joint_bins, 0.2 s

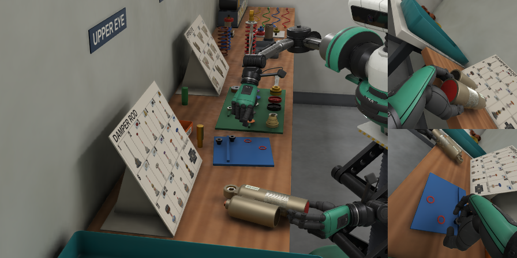R joints 44 87 -36 127 94 -52 -15, 442 -244 64, 2 -1 -100, 64 77 0, 18, tips 17 24 106, 17 70 108, 6 44 74, -10 40 66, -21 39 59. L joints -13 25 2 119 3 -4 109, 523 234 25, 70 -72 -4, -72 -70 -1, 49, tips 16 -12 125, 24 -76 125, 8 -74 126, -10 -43 56, -22 -42 51. Torso joints 173. Base. Camera 1161 1252 767, -30 -87 -40, -94 33 0

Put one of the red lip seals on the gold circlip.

141 101 116 135 110 114 137 52 128 128 128 128 128 128 128 128 128 128 128 128 128 128 128 128 128 128 128 128 128 128 89 128 128 128 128 128 128 128 128 128 128 128 128 128 128 128 128 128 128 128
